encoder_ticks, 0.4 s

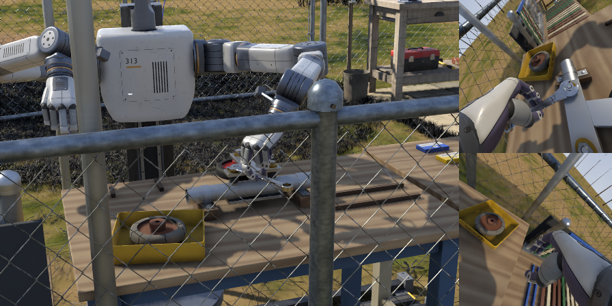R joints 99 47 -80 101 -111 82 -127, 609 -204 223, 0 0 -100, 100 0 0, 45, tips 15 17 124, 24 76 126, 6 77 125, -10 40 66, -21 39 59. L joints 96 43 -97 71 118 -58 -41, 663 219 116, 0 -1 -100, -49 87 -1, 12, tips 15 -32 125, 24 -59 125, 6 -60 125, -11 -43 56, -22 -42 51. Torso joints 594. Base. Camera 2090 -87 651, -94 16 -31, 17 98 -2
3171,2587,1133,3196,786,2986,608,45,15,17,124,24,76,126,6,77,125,-10,40,66,-21,39,59,3137,2542,944,2851,3394,1385,1585,12,15,-32,125,24,-59,125,6,-60,125,-11,-43,56,-22,-42,51,594,0,0,2048

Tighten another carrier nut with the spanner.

3170,2590,1134,3197,786,2984,607,45,15,17,124,24,76,126,6,77,125,-10,40,65,-21,39,58,3115,2444,974,2703,3475,1261,1359,0,18,-55,116,22,-49,122,5,-50,120,-11,-43,56,-21,-41,52,594,0,0,2048
